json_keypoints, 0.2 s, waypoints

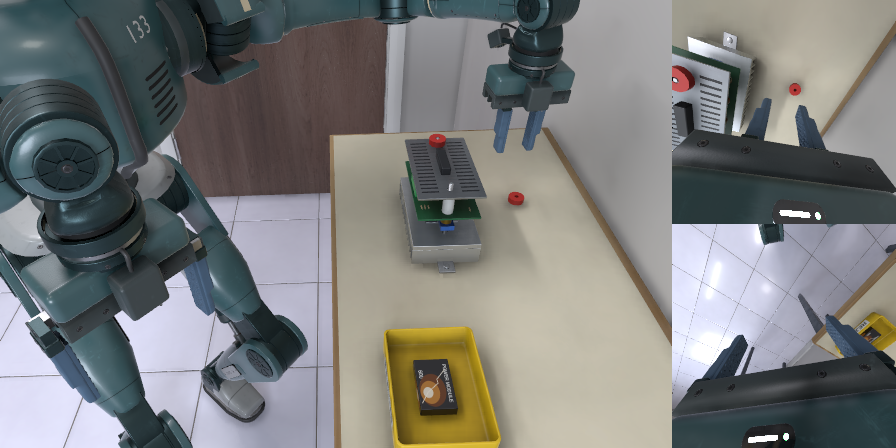R 390 -144 945, 0 0 -100, 0 100 0, 110. L 444 453 880, 0 -1 -100, 66 75 -1, 35. Base. Camera 710 -232 1325, -52 54 -66, 74 67 -3
{"right": {"points": [390.4, -144.7, 1065.5, 390.4, -209.3, 945.2, 390.4, -79.3, 945.7]}, "left": {"points": [443.9, 453.6, 999.8, 462.1, 473.6, 879.7, 425.7, 432.0, 880.0]}, "base": [0.0, 0.0, 0.000]}

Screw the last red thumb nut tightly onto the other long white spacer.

{"right": {"points": [390.5, -144.7, 1065.9, 390.6, -209.2, 945.7, 390.6, -79.2, 946.2]}, "left": {"points": [458.7, 466.5, 951.8, 467.6, 492.0, 831.7, 450.4, 439.4, 832.0]}}
